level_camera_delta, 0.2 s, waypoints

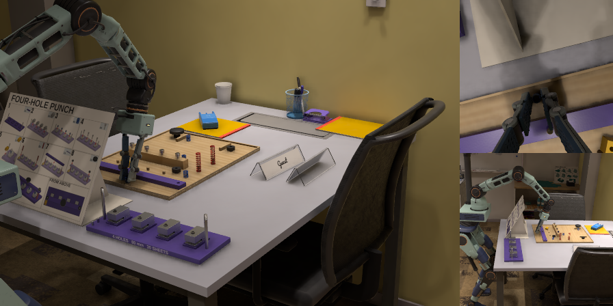R -313 728 1846, -17 95 -26, -83 0 55, 19. Base. Camera 762, -1 34 94, 100 2 0

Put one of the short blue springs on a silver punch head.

R500500500500500500489 B500500500
